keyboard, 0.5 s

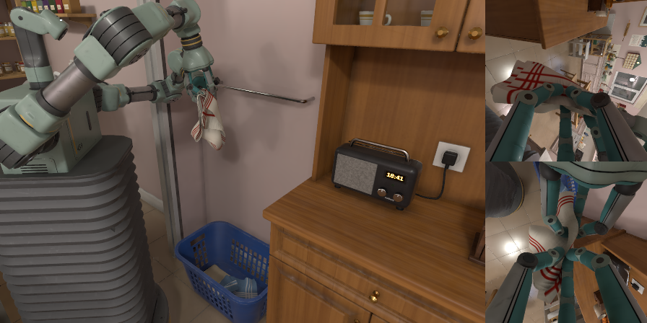R -110 224 967, 22 96 15, 97 -23 5, 1, tips 0 -11 147, 6 5 146, -4 5 146. L -103 267 1007, 51 53 -68, 71 -70 0, 8, tips 0 8 148, 13 -6 148, -12 -8 148. Camera 1400, 0 43 90, 100 0 0

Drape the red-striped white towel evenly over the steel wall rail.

R> z15 L> x8 thumb 0 -3 0 index -6 4 0
